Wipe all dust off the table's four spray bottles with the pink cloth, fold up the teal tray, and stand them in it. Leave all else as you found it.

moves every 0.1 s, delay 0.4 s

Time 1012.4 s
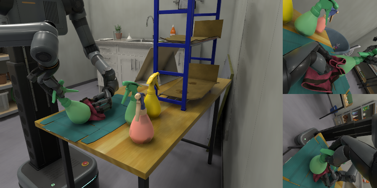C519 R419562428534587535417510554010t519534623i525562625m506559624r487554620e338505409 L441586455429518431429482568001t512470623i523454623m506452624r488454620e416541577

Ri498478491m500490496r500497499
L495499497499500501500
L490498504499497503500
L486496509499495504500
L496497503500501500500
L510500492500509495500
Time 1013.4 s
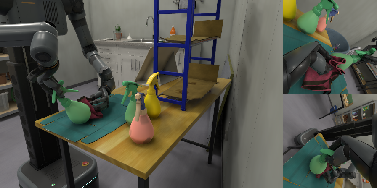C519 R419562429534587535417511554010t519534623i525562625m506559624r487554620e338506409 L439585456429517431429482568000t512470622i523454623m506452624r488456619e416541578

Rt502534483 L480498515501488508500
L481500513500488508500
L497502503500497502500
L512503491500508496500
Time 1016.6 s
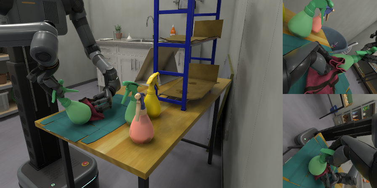C519 R419562428534587535417511555010t519535623i525563625m506560624r487554620e338505409 L441585453425520437434485573000t512470623i523454623m506452625r488456619e419541574

R507487507495500505500 L516490514t507476492i499513494m500508496r500499500
R512481513492500508500e522488497 L517487516499500500500t506483495i499508496m500506497r500498501
R516476517490502510500i498476490m500488494e530476493 L517487515t506484496
R519469514492513515500e532468492 L514490512r500498501
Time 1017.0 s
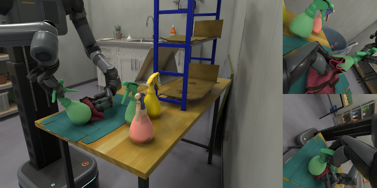C519 R419561429534587535417510555010t519535623i525563625m506560624r487554620e338505409 L442584455425520437434485573000t512470623i523454623m506452625r488457619e419541576

R520464508495525518500e527473495 L510493508
R520461505496532518500e521480498 L505496504i499509496
R519462506495534517500e517484500
R519464506493534515500e513483499
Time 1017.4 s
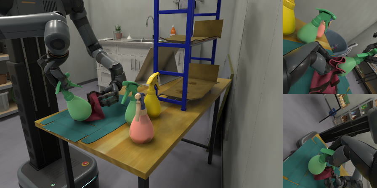C519 R423554433525594525417507555010t519535623i525563625m506560624r487555620e347500407 L449579461425520436434486573001t513470623i523453624m506452625r488456620e421539580

R519467506492534513500
R516475501494535510500
R511483497496534507500
R504492494498526503500
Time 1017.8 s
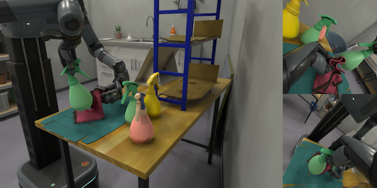C519 R432536436504600508453495588010t519535623i525563625m506560624r487555620e358488406 L452577463425520436434485573001t513471623i523453624m506452625r488455620e422538582

R500497494499518501500
R499500497500510500500
hold
R501500500 L501500501
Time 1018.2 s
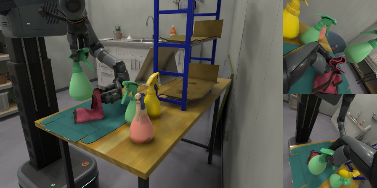C519 R438527437493600501501499600010t519535623i525563625m506560624r487555620e356484404 L452577463425519436434485573001t513471623i523453624m506452625r488455620e422539582

hold
hold
hold
R509503495498507500500 L501494504498503498500
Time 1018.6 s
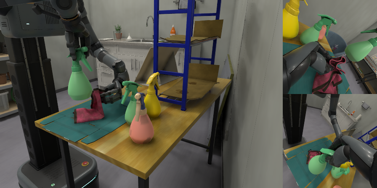C519 R437526435493600502514499599010t519535623i525563625m506560624r487555620e353484403 L452577463425520436434485573001t513471623i523454624m506452625r488455620e422539582

R519508488496515499500 L502489507495506495500
R525516479495523498500 L504486509494508493500
R526522471495529496500 L505484511494510493500
R525519469496532494500 L506481512494512491500t505482495
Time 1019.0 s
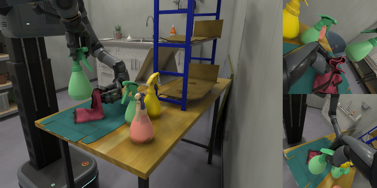C519 R438526435493600502513499599010t519535623i525563625m506560624r487555620e354484403 L452577463425520436434485573001t513471623i523454624m506452625r488455620e423539582

R525512469497534492500 L508477513494512489500
R530501474498535494500 L511476513497512488500t506478493i499512495m500507496r500501499
R535496478499536497500 L515476512501512486500t506475491i499514493m500508495
R533507476502536501500 L518476511504511484500t506471489i499515492m500509495r500502499
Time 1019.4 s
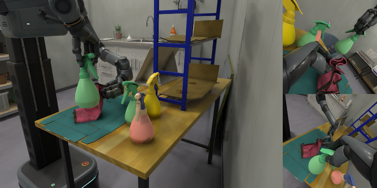C519 R449533425496600497549505587010t519535623i525563625m506560624r487555620e353486404 L454571468420523445443499582002t513471623i523453624m506452625r488454620e426537582

R525522472505536503500t503532485r500495498 L519476510506510484500t507468487i499516491m500510494
R515528467505538502500 L520477509509509483500t508465485i498519490m500511494
R508528465504538499500 L520477507510508482500
R503530472503531497500 L517480506510507484500
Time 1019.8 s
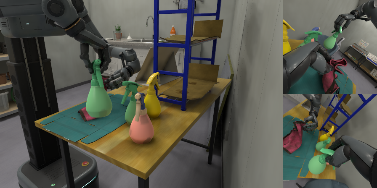C519 R463534414500600497586502551010t519535623i525563625m506560624r487555620e355488405 L458561474417539459460511591001t513471623i523454623m506453624r488455619e435532584

R501533481502522498500 L514483506508506486500
R500529490501511499500 L513487505507505488500
R500523497500504499500 L511489504506504491500
R499516500 L506494502503503495500
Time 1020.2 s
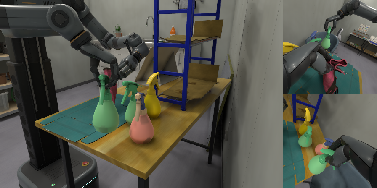C519 R469544402497600505600502505010t519534623i525563625m506560624r487554620e356491406 L466553478425560474472508596001t513471623i523455623m506453625r488457619e444525586

R499510500 Lt506471489i499514493m500508495
R499506500 L499499500t505478493i499510495m500506496r500499501
R500504501 Lt505483495i499507497m500504497r500498501
R500504501
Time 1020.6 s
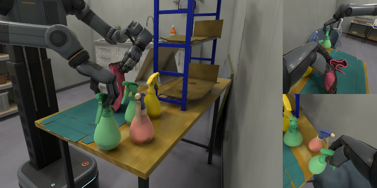C519 R469556397501600508599501484010t519534623i525563625m506560624r487554620e356498408 L472548480435575487481501598000t513471623i523455623m506453625r488457619e451518586

hold
hold
hold
hold
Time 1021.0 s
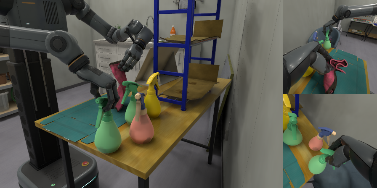C519 R469559397501600507599500484010t519534623i525563625m506560624r487554620e356499409 L472547481437576488482501598001t513471623i523454623m506453624r488455620e452518585

R500500500500500500500
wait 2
L500500500
hold
Rt502524490i499484494m500492496r500497498
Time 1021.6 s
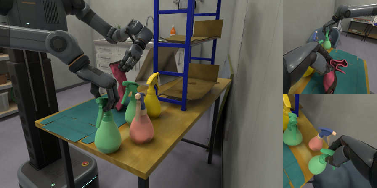C519 R469559397501600507599500484010t519534623i525563625m506560624r487554620e356499409 L473547481436576488482501598002t513471623i523454623m506453624r488455620e452518585

Rt500507498i500495499m500498499r500499500
Rt500499500i500501500m500501500r500501500
Rt500499500i500502500m500501500r500501500
Rt500499500i500502500m500502500r500502500
Rt500499500i500502500m500502500r500503500
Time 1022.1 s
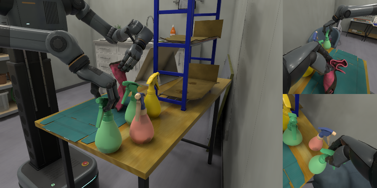C519 R470559397502600507599500484011t519534623i525563625m506560624r487554620e356499409 L473547481436576488482501598002t513471623i523454623m506453624r488455620e452518585

Rt500493500i501505500m500507500r500505500
Rt499487499i501509499m500512500r498517500
R500500500t499488500i501509500m500511501r499513500
Rt499493500i501505500m500506501r499510500
